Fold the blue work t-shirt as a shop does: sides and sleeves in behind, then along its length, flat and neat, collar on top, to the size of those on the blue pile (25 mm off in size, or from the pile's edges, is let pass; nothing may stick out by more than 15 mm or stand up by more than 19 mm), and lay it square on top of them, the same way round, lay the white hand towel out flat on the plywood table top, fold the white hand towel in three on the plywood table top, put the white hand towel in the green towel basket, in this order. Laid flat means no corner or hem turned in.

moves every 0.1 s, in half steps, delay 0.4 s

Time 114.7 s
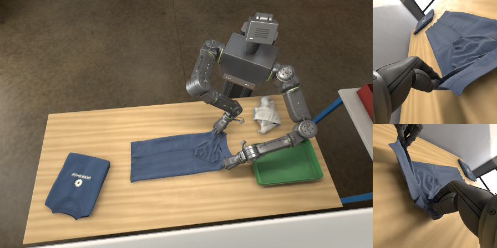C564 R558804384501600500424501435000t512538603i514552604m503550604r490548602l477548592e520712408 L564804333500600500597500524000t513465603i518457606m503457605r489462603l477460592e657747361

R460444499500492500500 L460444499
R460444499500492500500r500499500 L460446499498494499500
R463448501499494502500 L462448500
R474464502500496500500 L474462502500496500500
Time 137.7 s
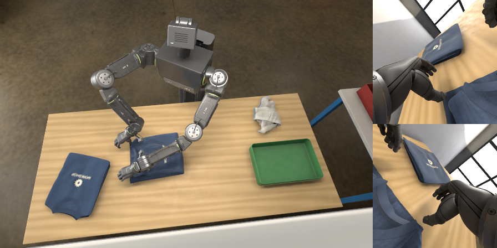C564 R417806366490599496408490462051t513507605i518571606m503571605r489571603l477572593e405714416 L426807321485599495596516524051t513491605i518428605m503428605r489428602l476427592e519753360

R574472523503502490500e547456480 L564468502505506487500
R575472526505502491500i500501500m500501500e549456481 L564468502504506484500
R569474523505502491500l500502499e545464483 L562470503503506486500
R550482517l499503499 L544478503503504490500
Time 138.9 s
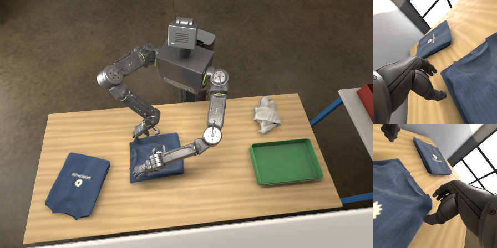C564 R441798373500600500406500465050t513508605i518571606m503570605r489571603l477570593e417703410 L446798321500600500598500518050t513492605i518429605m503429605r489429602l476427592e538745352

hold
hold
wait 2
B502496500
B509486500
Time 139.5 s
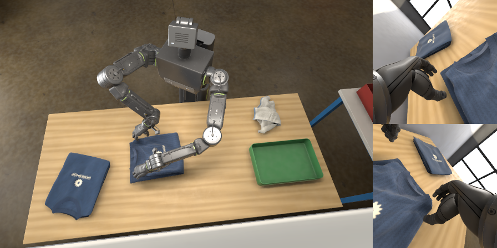C564 R441798373500600500406500465050t513508605i518571606m503570605r489571603l477570593e417702410 L446798321500600500598500518050t513492605i518429605m503429605r489429602l476427592e538745352

B517474500
B521467500
B519470500
B512481500
hold
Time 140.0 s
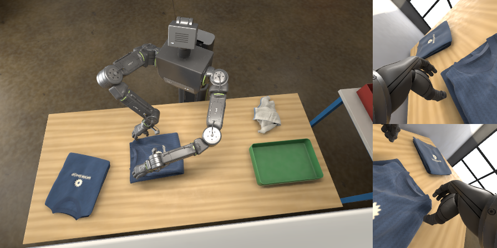C564 R438797373499600500406499465050t513508605i518571606m503570605r489571603l477570593e411703409 L443797320499600500598501518050t513492605i518429605m503429605r489429602l476427592e531746351

L520490504499500502500
hold
hold
L488504501
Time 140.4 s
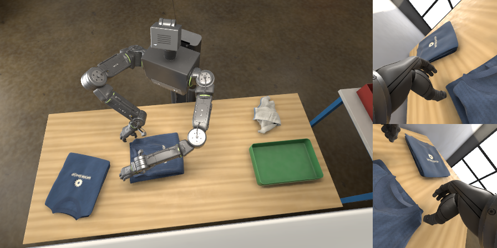C564 R422799371501600500406501465050t513508605i518571606m503570605r489571603l477570593e400702408 L427799319501600500598499518050t513492605i518429605m503429605r489429602l476427592e521745350

hold
hold
hold
hold
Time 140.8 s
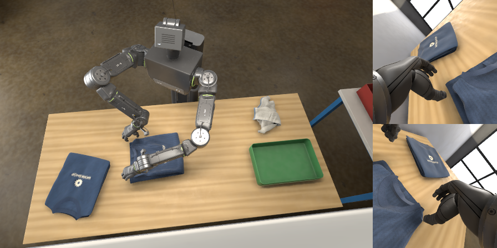C564 R426798371499600500406499465050t513508605i518571606m503570605r489571603l477570593e401703408 L431798319500600500598500518050t513492605i518429605m503429605r489429602l476427592e521745350

hold
hold
hold
hold
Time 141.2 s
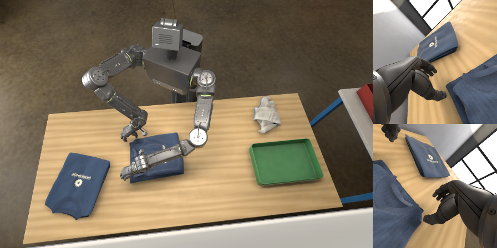C564 R425798371500600500406500465050t513508605i518571606m503570605r489571603l477570593e401702408 L430798319500600500598500518050t513492605i518429605m503429605r489429602l476427592e521745350

R500520504501504498500t500501500m500499500r500498500l500500499 L500518509501500498500t500499500i500501500r500503500l500503500
R499540506500506496500t500508499i500496499m500497499l500500499 L500540513500500496500t500491500i500505500m500503500
R496558507501508494500t500501500i500498500m500498500l500504499 L497558519501500494500t500499500i500502500m500502500r500502500l500500499
R494564506501510494500t500507500i500496500m500497500l499502498 L494564520501500494500t500493500i500504500m500503500l500500499
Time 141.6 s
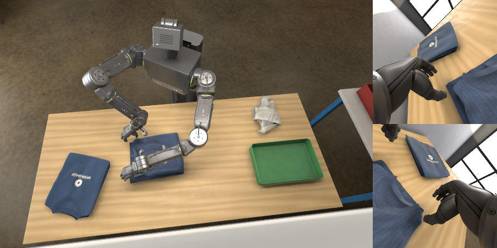C564 R425798371500600500406500465050t513508605i518571606m503570605r489571603l477570593e401702408 L430798319500600500598500518050t513492605i518429605m503429605r489429602l476427592e521745350

R494564506501510494500t500498500i500500501m501500500 L494564520501500494500t500502500i500499500m500501500
R496560507501510494500e499544488 L497560519501500494500i500499500
R499542506i500501500m500501500 L499540515i500499500
R500522504501504498500l500501500 L499522511
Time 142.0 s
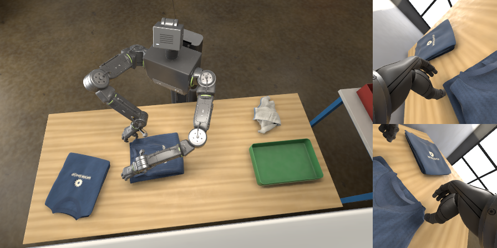C564 R424806372503600501405503469043t513512605i518568605m503568605r489569603l478570593e400709406 L429806321503600501598497518043t513488605i518432605m503431605r489431602l477429592e519749351

L500506504
hold
hold
R502514501e494524499 L504512502
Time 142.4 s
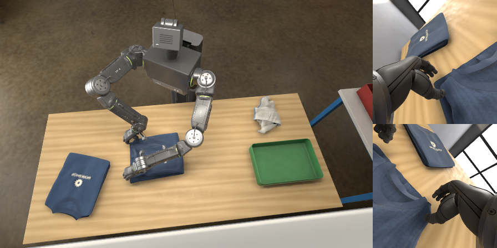C564 R424814372505600501404506473045t513511604i518568606m504568605r489569603l477570592e400715405 L429814323506600501598494518044t513489605i518432605m503432605r489431602l477430591e517753353

R502528501e483544502 L504526502
R502538501 L504538502
R502540501 L504542502
R502534501 L504534502
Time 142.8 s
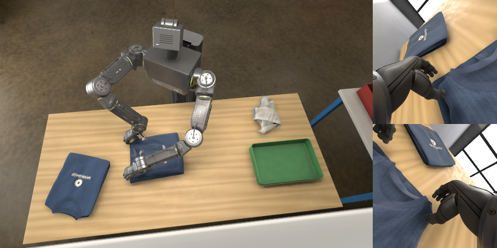C564 R424815373505600502404506473045t513511604i518568606m503568605r489569603l477571592e400716405 L429815323506600501598494518045t513489605i518432605m503432605r489431602l477430591e516753353

R502526501 L504526502
R501520503 L504520502
R501518503 L501516503
R501518503 L501516503
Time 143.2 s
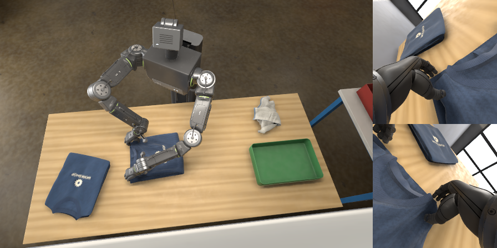C564 R424822372506600502404506474045t513511604i518568606m503568605r489569603l477571592e399723404 L429822323506600501598494518045t513489605i518432605m503432605r489431602l477430591e515756354

R501516503e495524502 L501516503
R501512503e494518503
hold
hold
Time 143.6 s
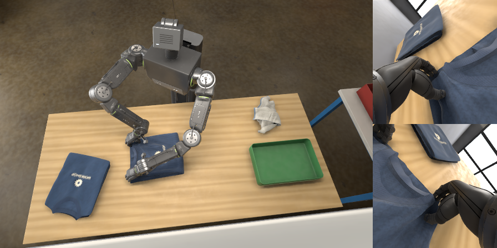C564 R424825372505600502404506474045t513511604i518568606m503568605r489569603l477571592e399726404 L429825323506600501598494518045t513489605i518432605m503432605r489431602l477430591e514758355

hold
Ri500499500 Lt500500499
hold
Lm500499500
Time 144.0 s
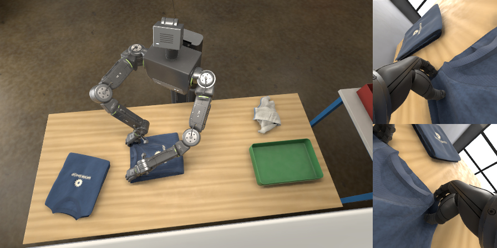C564 R424826372505600501404505473045t513510604i518568605m503568605r489569603l477571592e399728404 L429826323505600501598495518045t512490604i518432605m503432605r489431602l477430591e514759356

Rt500504500i500496500m500497501r500497500l500496500 Lt501496500i500503500m500503500r500503500l500505500
R504506502t500505500i500495500m500495501r500495500l500495500 L504506502t501494501i500505500m500505500r500505500l500507500
R505506503r500495500l500495500 L505506503r500505500l500507500
Rt500505500i500495500m500495500r500495500l500495500 L508506502i500505500m500505500r500505500l500507500
R505506503i500495500m500495500r500494500l500495500 L510506503t500495500i500505500m500504500r500505500l500506500
R507506504t500504500i500495500m500495500r500494500l500495500 L510506503t500495500i500505500m500504500r500506500l500506500
R507506504t500505500i500495500m500495500r500494500l500495500 Lt500495500i500505500m500504501r500506500l501505500
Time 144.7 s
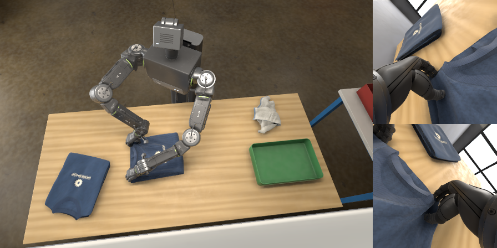C564 R425826373505600501404505473039t513512604i518565605m503564605r489564603l477565592e399728404 L429826323505600501598495518039t512488605i517436605m503436605r489436602l476437591e514759356

R508506502i500494500m500495500r500494500l500495500 L508506502t500495500i500505500m500504501r500506500l501505500
R508506502t500505500i500494500m500495500r500494500l500495500 L510506503t501494500i500505500m500505500r500506500l500505500
R507506504t500505500i500494500m500495500r500494500l500495500 L510506503t501494500i500505500m500506500r500506500l500504500
R509506505t500505500i500493500m500495500r500494499l500495500 L510506503t500493500i500506500m500506500r500506500l500504500
